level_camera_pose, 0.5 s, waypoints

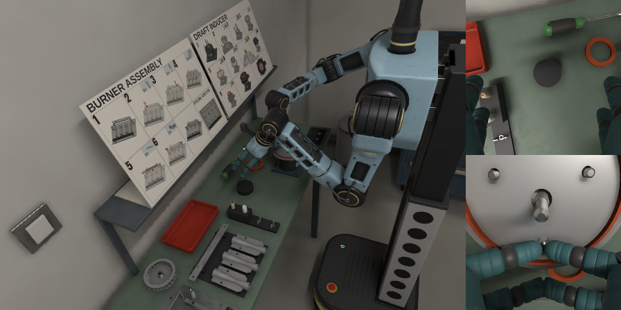R 73 791 1023, -7 100 4, -47 0 -88, 1, tips 19 -9 110, 19 9 110, -19 5 107, -19 -5 107. L -29 691 835, -38 87 33, 65 0 76, 112, tips 19 66 131, 19 -66 131, -19 -66 131, -19 66 132. Base. Camera 876, -8 62 78, 99 13 0
R518698506493600504453500412001t500500500i500500500m500500500r500500500 L493673459462587533565500576112t500500500i500500500m500500500r500500500 B500500500

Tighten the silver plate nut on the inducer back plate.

R521698508498600507404500472000t500512490i500483485m500488489r500513489
